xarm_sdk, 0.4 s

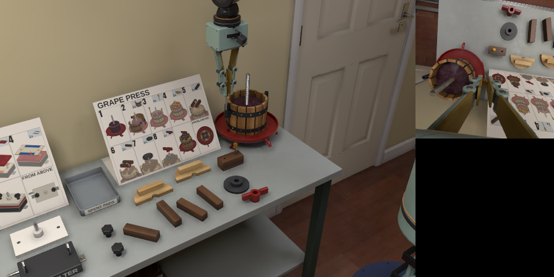R 700 378 1017, 0 1 -100, 0 100 1, 13. Base. Camera -413 1122 1680, 72 -43 -55, -52 -85 -2
arm.set_servo_cartesian([699.7, 377.8, 1016.8, 179.7, 0.2, 179.8])
arm.set_gripper_position(64)
base.move(0.0, 0.0, 0.0)

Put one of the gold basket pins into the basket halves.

arm.set_servo_cartesian([736.6, 351.3, 1024.9, 180.4, 0.3, 198.9])
arm.set_gripper_position(2)
base.move(0.0, 0.1, 0.0)
